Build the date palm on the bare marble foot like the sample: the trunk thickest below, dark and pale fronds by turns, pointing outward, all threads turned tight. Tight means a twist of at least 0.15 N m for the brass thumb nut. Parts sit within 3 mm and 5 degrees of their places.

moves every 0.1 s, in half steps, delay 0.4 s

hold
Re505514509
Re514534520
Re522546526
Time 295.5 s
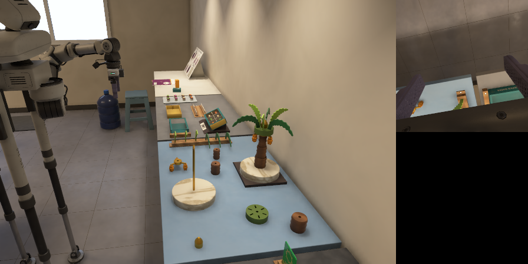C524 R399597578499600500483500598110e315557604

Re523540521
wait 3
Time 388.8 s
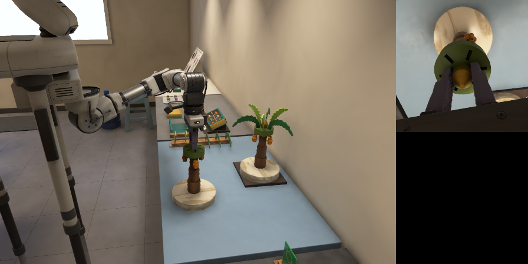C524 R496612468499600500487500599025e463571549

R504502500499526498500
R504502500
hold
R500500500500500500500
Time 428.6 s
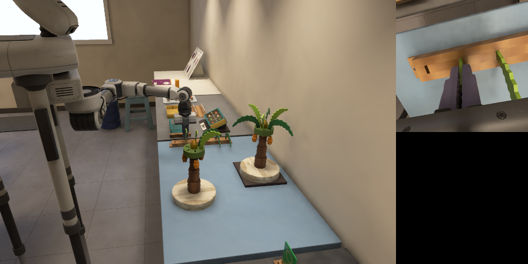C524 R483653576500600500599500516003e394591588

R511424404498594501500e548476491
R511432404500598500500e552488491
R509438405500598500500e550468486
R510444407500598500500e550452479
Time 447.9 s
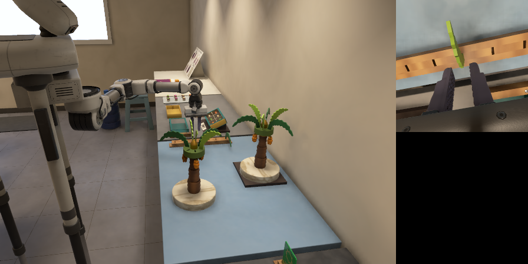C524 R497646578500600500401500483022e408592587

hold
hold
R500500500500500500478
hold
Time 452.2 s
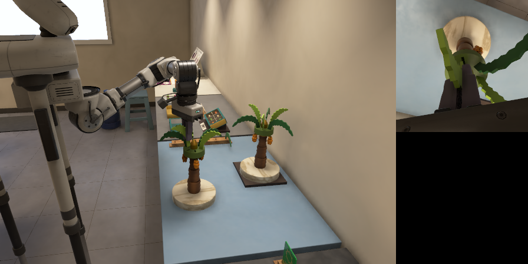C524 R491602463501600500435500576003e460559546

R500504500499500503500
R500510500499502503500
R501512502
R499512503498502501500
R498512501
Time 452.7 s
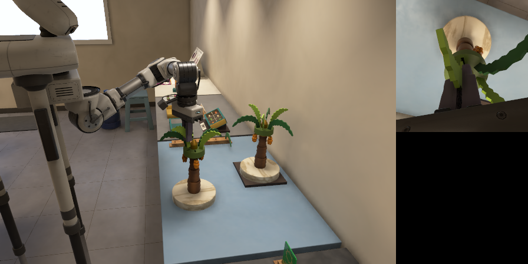C524 R491603463501600500435501576003e460560546

R500512500
R502512499
R500512500
R501512502
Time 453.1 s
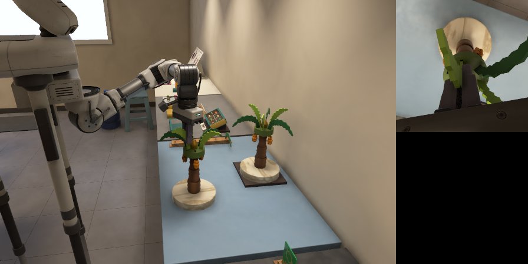C524 R491605463499600499436501577003e460561547

R501512502
R500512500
R500510500
hold
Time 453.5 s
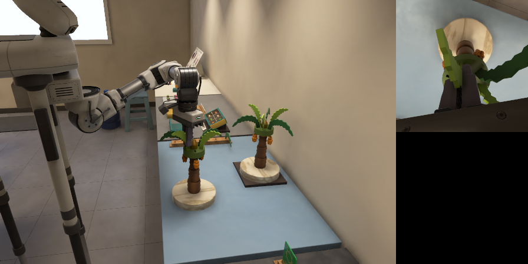C524 R491608463499600498436501577003e460563547

hold
R500500500
hold
hold
hold
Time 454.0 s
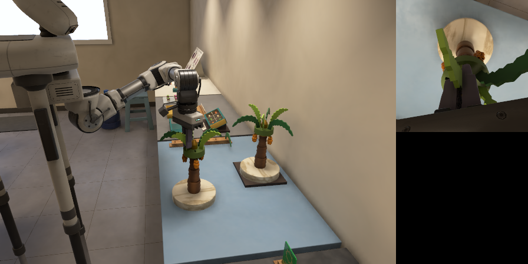C524 R491609463499600498436501577003e461564548

R500500500500500500511
hold
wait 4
R500498500
R500482500
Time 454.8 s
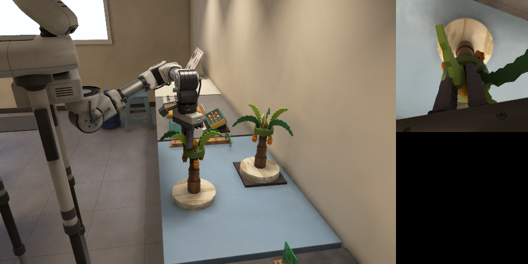C524 R491609463499600499436501577014e460563548

R500462500
R500438500
R503424501
R515426518500496500500
R529438538501492502500
R548454565500488500500
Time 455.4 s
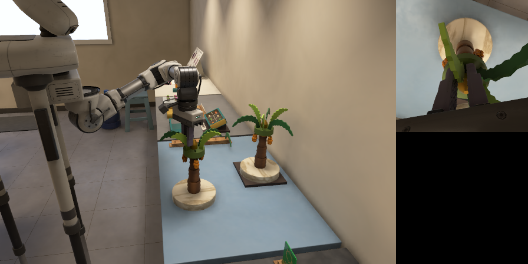C524 R491605463499600499436501577014e460562547

R560468586500486500500
R568482601502482499500
R568492607502478499508
R567502611502474499500
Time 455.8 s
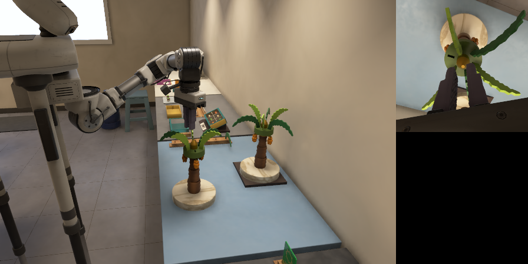C524 R494591467499600499434500575014e458556546

R566510614502474499500
R562518614502472499500
R557526613502470499500
R554534614502470499500
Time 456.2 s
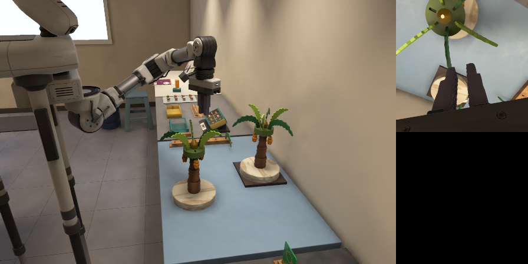C524 R507586487499600499425500566014e453557553

R549540614501470497500
R543546614501470497500
R538554612502470499500
R533560611502470499500
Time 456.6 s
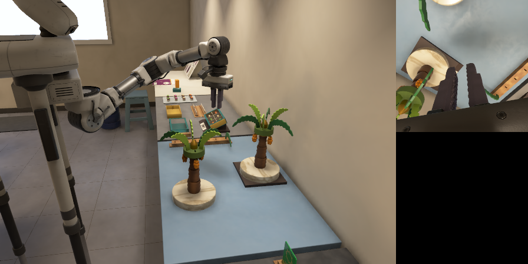C524 R519589510499600499413500550017e450561558

R530564608502470499500
R525568608502470499500
R524574604500472500500
R521578601500474500500
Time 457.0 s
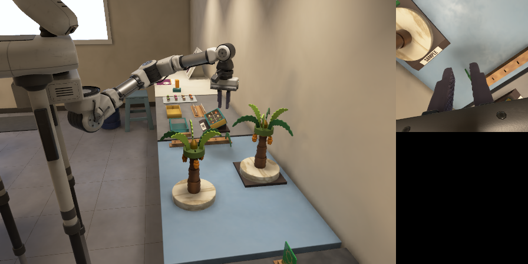C524 R528599534500600499404500530022e447566563

R519582597501474497500
R515588592502476499500
R511592588502478499500
R510590571502482499500
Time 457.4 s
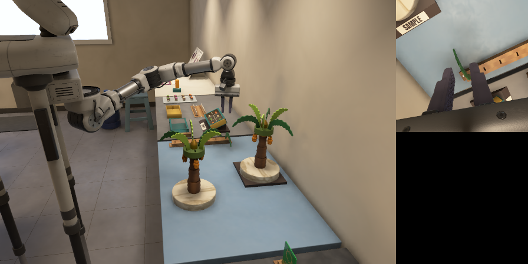C524 R534613557500600499400500509022e447573566

R507582553502486499500
R506562532502492499500
R503540518
R501520508
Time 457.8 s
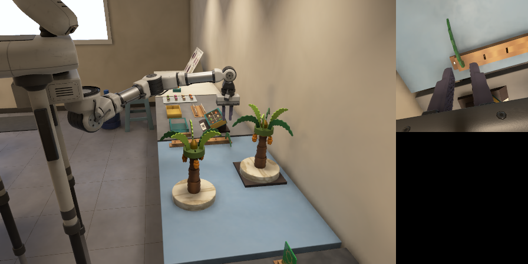C524 R537631576500600500400500491022e448582568

R499508503500498500500
hold
hold
R501514497
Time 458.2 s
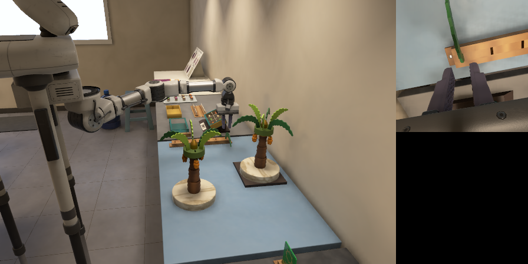C524 R538644584500600500401500484022e449589567

R500530496
R499542496
R500542500
R500534500
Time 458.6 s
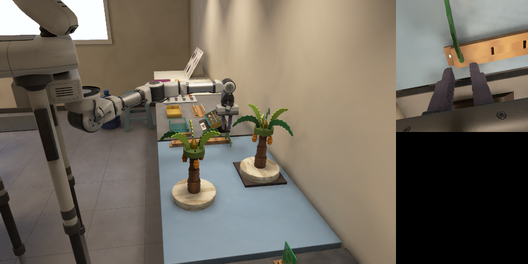C524 R538645585500600500401500483022e449590568

R502526499
R500512500
hold
hold
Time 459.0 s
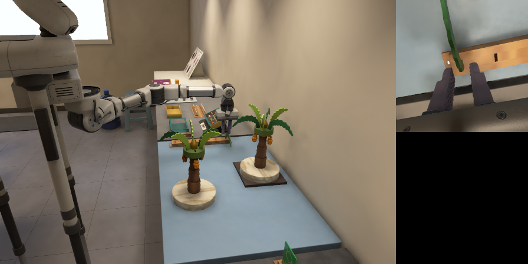C524 R537653584500600500401500483022e449593568

R500500500500500500478
hold
hold
hold
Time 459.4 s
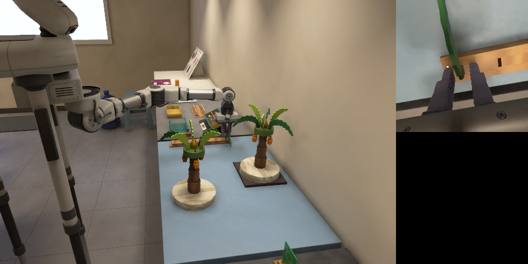C524 R538656584500600500401500483022e449595568

hold
hold
hold
hold
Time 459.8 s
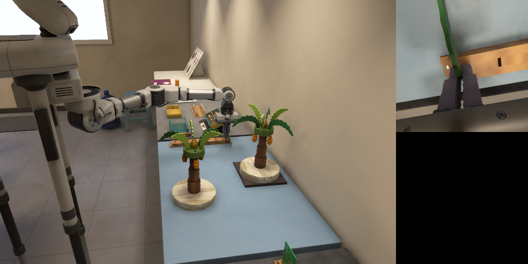C524 R538656584500600500401500483004e449595568

R500478500
R499452496
R496420482
R491402465
R483394444
R475398428
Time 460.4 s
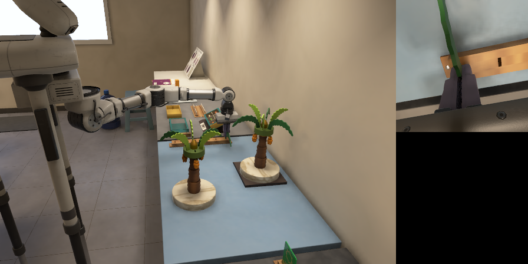C524 R538655584500600500401500483003e449595568

R471402417498498501500
R467408412
R465414406
R464418403
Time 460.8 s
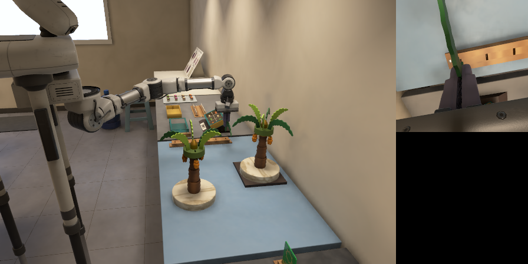C524 R536636578500600501401500483003e446585569

R464420398
R463422396
R463426394
R463430394
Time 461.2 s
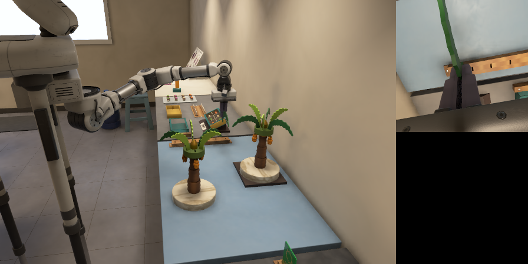C524 R529617560500600501402501482003e441574571

R462434393498500501500
R463436390
R462442386
R461446384
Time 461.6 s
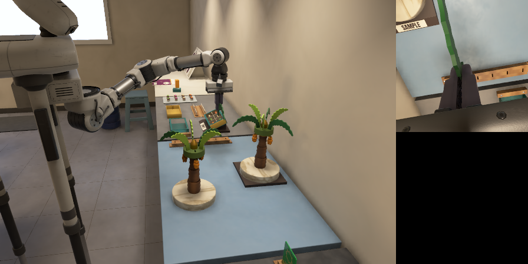C524 R522601539500600501402501482003e440565568

R462452382
R461458380498500501500
R461470378e533478451
R461482378e545498449
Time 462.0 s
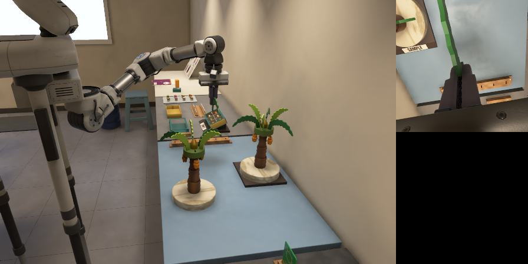C524 R514587516500600501402500482003e442556562

R465502383e547504448
R468522390
R474548407
R479570427e544542475
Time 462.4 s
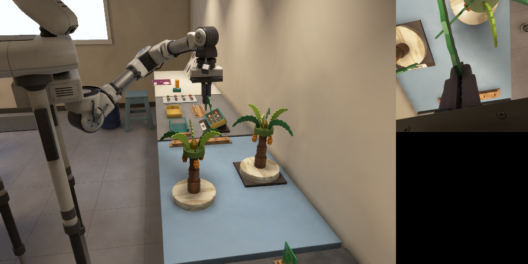C524 R506579491500600501402500482003e448549552

R486584450e543558490
R493586469
R496568484
R497544493
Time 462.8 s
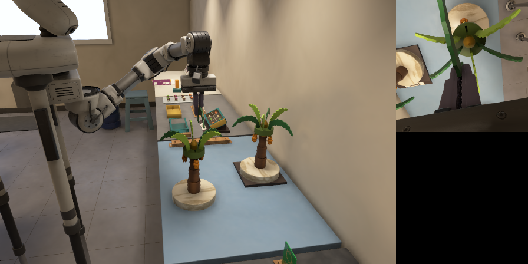C524 R500583468500600501402501482003e456549542

R499520498
hold
hold
hold
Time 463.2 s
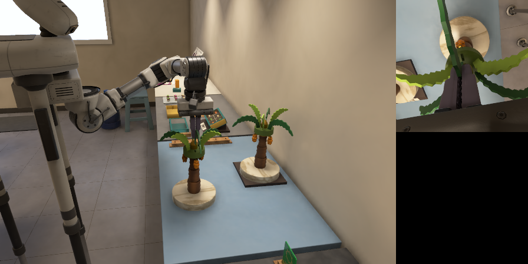C524 R498599461500600501402500482003e463559541

R500502500
R500506500498500501500
R500512500
R500512500497502499500
R502512499497502499500
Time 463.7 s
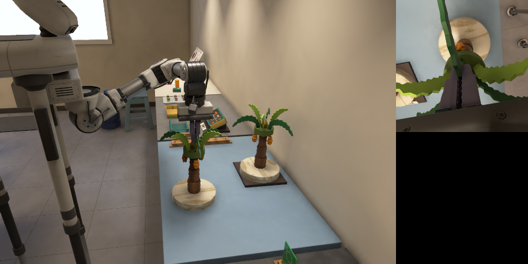C524 R498602460500600500402500482003e463560541

R503510501
R501512502
R500512500
R500512500
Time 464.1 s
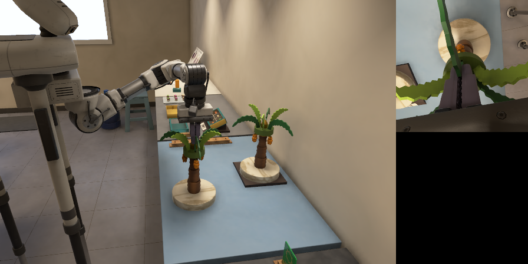C524 R498604460500600499401500483003e463561542

R500512500
R500512500
R500510500
R500506500
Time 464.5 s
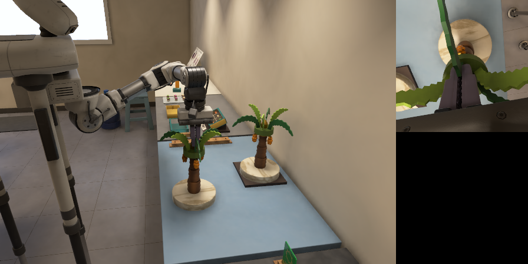C524 R498606460501600498401500483003e463563543

hold
hold
R500500500
hold
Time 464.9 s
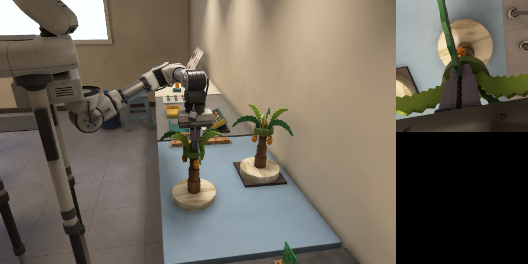C524 R498608460501600498401500483003e464564543

hold
hold
R500500500500500500511
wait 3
R500496500
R500480500
R500458500
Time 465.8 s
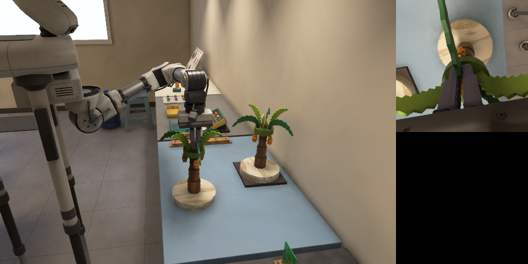C524 R498608460501600498401500483013e464564543

R500434500
R499418503
R496414512
R491420527500500500540
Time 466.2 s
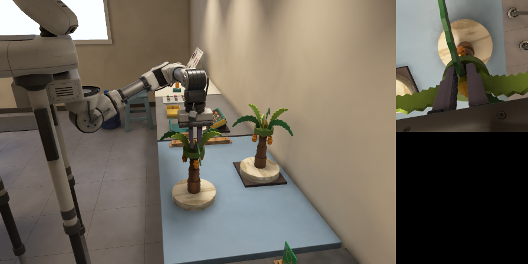C524 R498607460501600498401500483014e463563543

R484438553500500500540
R477458575500500500540
R474472584500500500540
R474480580500500500540
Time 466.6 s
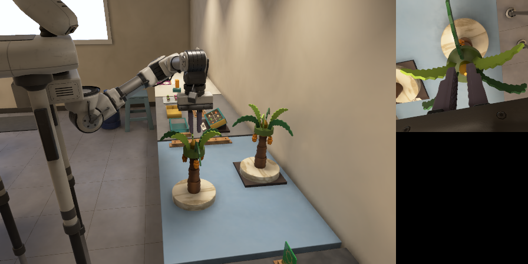C524 R497591461501600498401500483014e461556541

R480488561501500502527
R487494539
R496498518
hold
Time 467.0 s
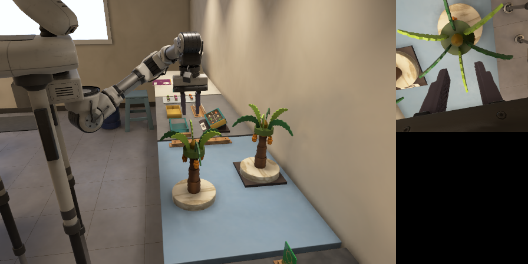C524 R493581475501600498401501483043e453554550

R500500500
hold
hold
hold
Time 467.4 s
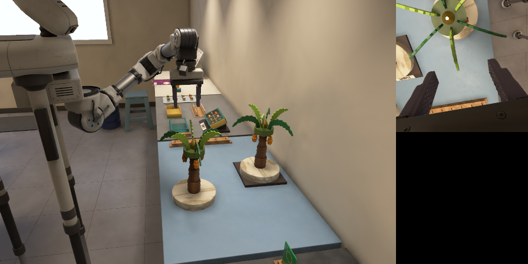C524 R490579484501600498401500483070e448555557

hold
hold
hold
hold
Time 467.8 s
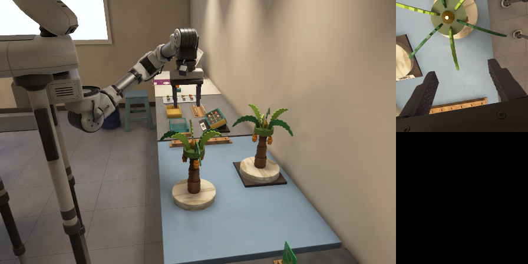C524 R490579484500600498401500483070e448555557

hold
hold
hold
